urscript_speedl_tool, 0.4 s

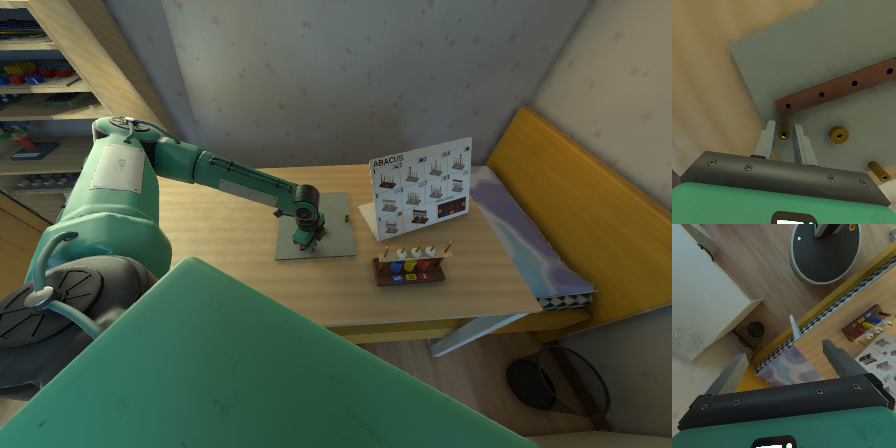R 518 194 21, 0 100 0, -89 0 45, 110. L -81 625 410, -1 100 0, 45 0 89, 26. Base. Head 27 51. Camera 658, 0 78 63, 100 0 0

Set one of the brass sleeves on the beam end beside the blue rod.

speedl(in_tool([0.000, 0.000, 0.000, 0.00, 0.00, 0.00]), a=5) # right
rq_move(0) # right
speedl(in_tool([-0.002, 0.000, 0.000, 0.00, 0.00, 0.00]), a=5) # left
rq_move(255) # left
set_base([0.000, 0.000, 0.000])
set_head([0.00, 0.00])
